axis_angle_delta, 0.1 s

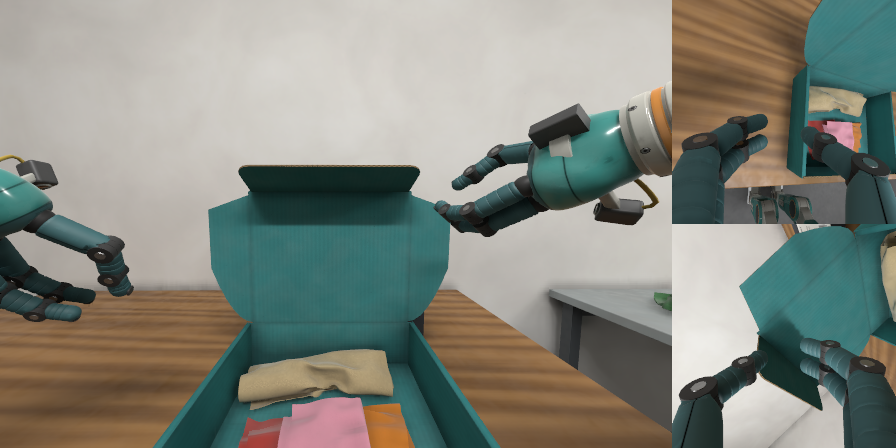R 497 -160 1120, 88 41 -23, -43 49 -76, 32, tips 0 -25 145, 12 24 147, -12 24 147. L 437 263 1012, 52 -26 -81, 5 -94 33, 33, tips 0 26 145, 12 -24 147, -12 -24 146. Base. Head 0 4. Camera 200 0 1104, 100 0 -7, 0 -100 0

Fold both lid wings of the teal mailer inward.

right position: 0.3 -1.6 -0.3; rotation: 0.76 0.46 0.46 6.6; gripper: 3.2; thumb: 0.0 0.0 0.0; index: 0.0 0.0 0.0; middle: 0.0 0.0 0.0
left position: 1.4 0.3 0.9; rotation: 0.06 -0.79 -0.62 8.9; gripper: 3.2; thumb: 0.0 0.0 0.0; index: 0.0 0.0 0.0; middle: 0.0 0.0 0.0
